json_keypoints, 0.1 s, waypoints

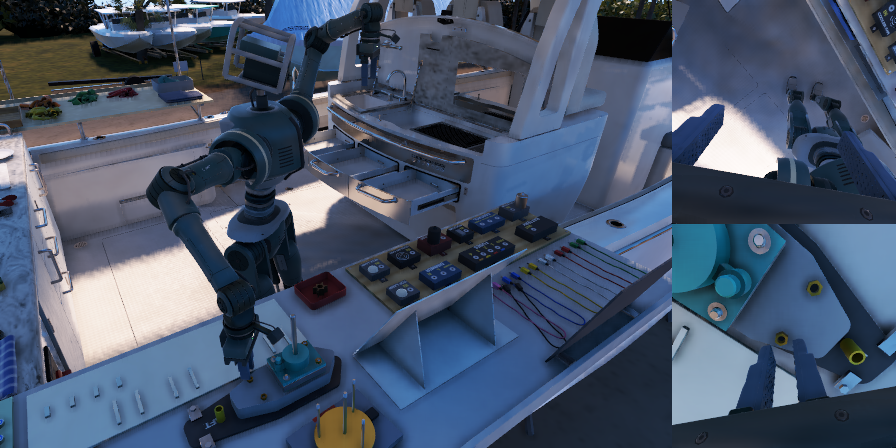R 284 -672 85, 0 0 -100, 19 -98 0, 19. L 312 276 536, 0 0 -100, 0 -100 0, 110. Base. Camera 689 -1257 865, -27 82 -51, 95 31 0
{"right": {"points": [284.6, -672.0, 205.0, 280.8, -653.0, 85.0, 288.2, -691.0, 85.0]}, "left": {"points": [311.8, 276.0, 655.6, 311.7, 211.0, 535.6, 311.8, 341.0, 535.5]}, "base": [0.0, 0.0, 0.000]}

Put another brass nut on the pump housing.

{"right": {"points": [284.8, -672.2, 205.2, 280.9, -653.1, 85.2, 288.5, -691.1, 85.2]}, "left": {"points": [311.9, 275.9, 655.6, 311.9, 210.9, 535.6, 311.9, 340.9, 535.6]}, "base": [-0.2, -0.1, 0.000]}
